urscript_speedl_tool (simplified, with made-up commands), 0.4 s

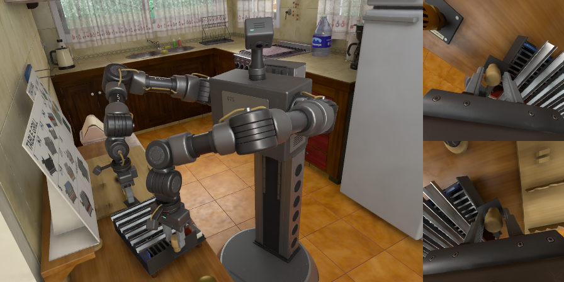R -361 663 898, 1 100 0, -43 0 90, 39. L -159 649 650, 0 100 0, -81 0 59, 39. Base. Camera 785, -4 45 89, 100 8 0

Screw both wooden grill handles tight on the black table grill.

right: speedl(in_tool([0.000, 0.001, 0.000, 0.00, -0.01, -2.02]), a=5)
right: rq_move(165)
left: speedl(in_tool([0.000, 0.001, 0.000, 0.01, 0.00, -2.02]), a=5)
left: rq_move(166)
set_base([0.000, 0.000, 0.000])
